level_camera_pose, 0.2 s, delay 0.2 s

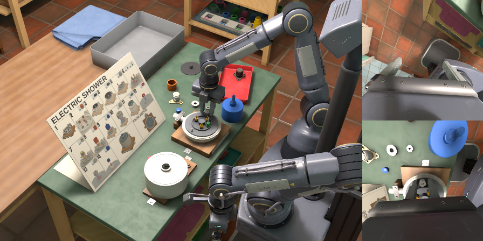R 95 1191 1244, 0 100 0, 90 0 -44, 27. L 104 1165 721, 0 100 0, 14 0 99, 110. Base. Camera 1277, 0 71 71, 100 0 0
R524798561500600500590500456027 L526791430500600500514500599110 B500500500

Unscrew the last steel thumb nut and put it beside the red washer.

R524798561500600500514500401027
